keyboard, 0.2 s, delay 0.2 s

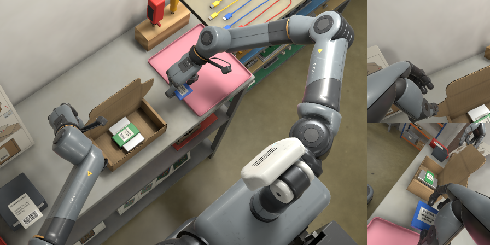R 149 1460 737, 0 100 1, -85 1 -52, 32, tips 17 13 111, 27 79 111, 6 45 63, -13 42 57. L -150 1340 557, 26 94 23, 67 0 -74, 29, tips 16 -24 123, 26 -70 125, 6 -70 124, -13 -41 67. Camera 1544, 10 92 39, 99 -11 0

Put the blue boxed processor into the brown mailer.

R> a35 s29 x16
